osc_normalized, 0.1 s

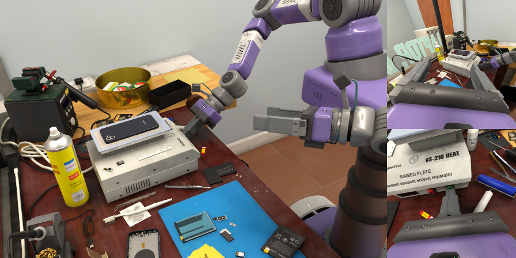R 443 -363 25, 82 0 -58, 0 -100 0, 0. L 409 0 269, 63 -78 -7, -75 -57 -34, 94. Camera 781 474 640, -34 -76 -55, -89 44 -7

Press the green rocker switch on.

[0.014, -0.001, 0.011, 0.000, 0.000, 0.000, 0.98, 0.000, 0.000, 0.000, 0.000, 0.000, 0.000, -1.00]
